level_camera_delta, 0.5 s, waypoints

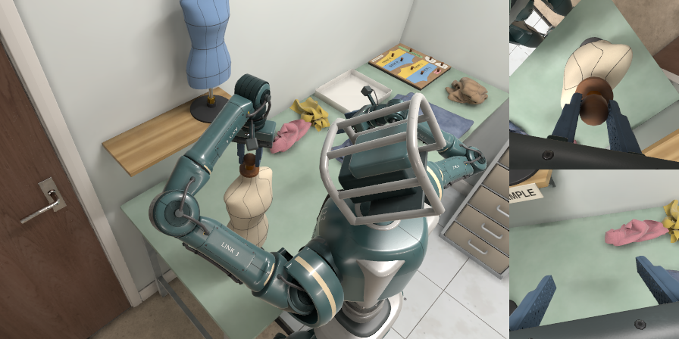R 327 836 997, -59 65 48, 63 0 77, 100. L 14 687 665, 0 100 -1, -98 0 21, 31. Base. Camera 1201, 3 74 68, 100 -4 0

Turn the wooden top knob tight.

L500502500499508501508 B500500500
